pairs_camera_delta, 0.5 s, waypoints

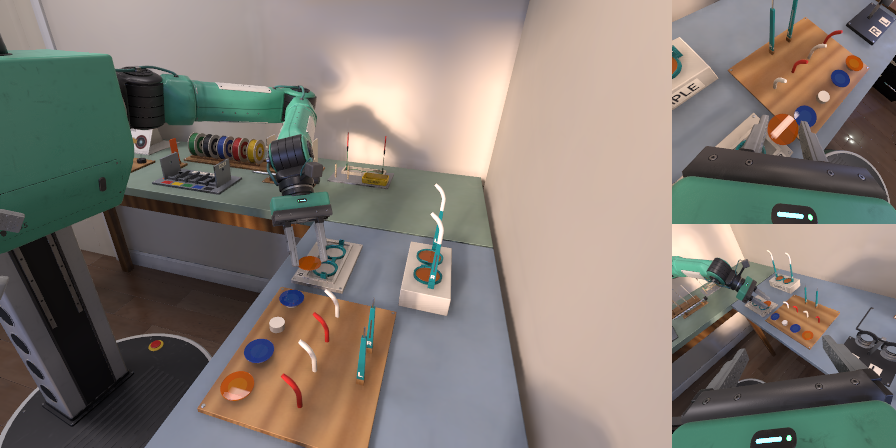R -320 24 333, 70 25 67, 52 46 -72, 110. L -51 64 668, 19 97 -17, -95 13 -30, 45. Base. Camera 456, 2 -88 -48

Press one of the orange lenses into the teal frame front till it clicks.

R: position x=+0 y=+0 z=+0 rotation rx=+0.0 ry=+0.0 rz=+0.1 | L: position x=+44 y=-45 z=+94 rotation rx=+0.1 ry=+0.6 rz=-0.1 grip=-4 | base forward=+0 left=+0 turn_left=+0.0
